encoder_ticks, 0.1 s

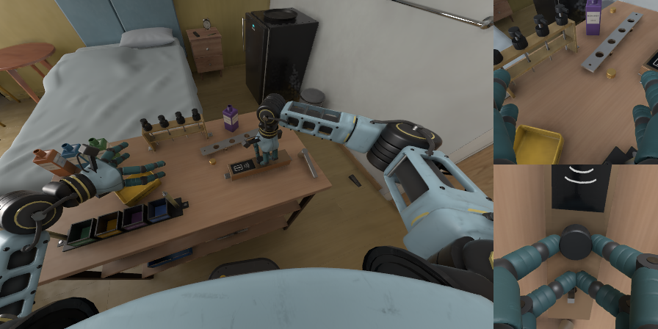R joints 73 34 -83 90 -104 87 -140, 500 -133 57, 0 0 -100, 96 27 0, 21, tips 19 -18 131, 19 19 131, -19 5 126, -19 -6 126. L joints -26 36 26 142 -114 56 -112, 440 247 192, 76 -47 -44, -56 -82 -9, 112, tips 19 66 131, 19 -66 131, -19 -66 131, -19 66 131. Torso joints 678. Base. Camera 124 -10 568, 57 -8 -82, -14 -99 0
2879,2436,1103,3070,864,3042,453,21,19,-18,131,19,19,131,-19,5,126,-19,-6,126,1751,2452,2343,3665,750,2691,769,112,19,66,131,19,-66,131,-19,-66,131,-19,66,131,678,0,0,2048

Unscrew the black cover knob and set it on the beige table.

2892,2422,1091,3047,874,3035,241,6,19,1,122,19,-11,116,-19,-8,119,-19,8,119,1751,2452,2343,3665,750,2691,768,112,19,66,131,19,-66,131,-19,-66,131,-19,66,131,678,0,0,2048
